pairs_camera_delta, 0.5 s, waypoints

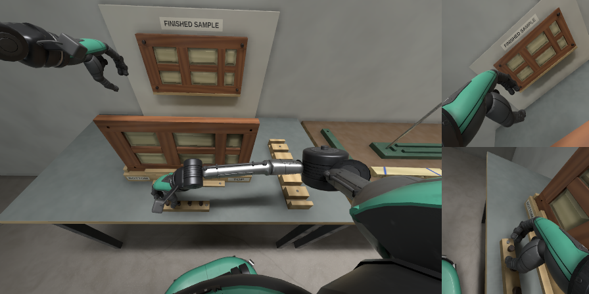R -191 191 518, -11 79 60, -87 -37 33, 39, tips 15 19 124, 24 73 125, 7 72 125, -10 41 66, -21 40 59. L -296 -197 425, 4 32 95, -16 94 -31, 42, tips 15 -18 124, 23 -75 125, 6 -75 125, -10 -40 66, -22 -39 60. Base. Head -18 41. Camera 1325, 3 -69 -72

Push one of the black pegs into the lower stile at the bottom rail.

R: position x=+0 y=+6 z=+7 rotation rx=+0.1 ry=+0.0 rz=+0.1 grip=-16 thumb thumb_x=+0 thumb_y=+8 thumb_z=+0 index index_x=+0 index_y=-8 index_z=+0 middle middle_x=+0 middle_y=-10 middle_z=+0 ring ring_x=+0 ring_y=+0 ring_z=+0 little little_x=+0 little_y=+0 little_z=+0 | L: position x=+0 y=+1 z=+0 rotation rx=-0.3 ry=-0.1 rz=+0.0 grip=+1 thumb thumb_x=+0 thumb_y=+0 thumb_z=+0 index index_x=+0 index_y=-1 index_z=+0 ring ring_x=+0 ring_y=+0 ring_z=+0 little little_x=+0 little_y=+0 little_z=+0 | base forward=+0 left=+0 turn_left=+0.0
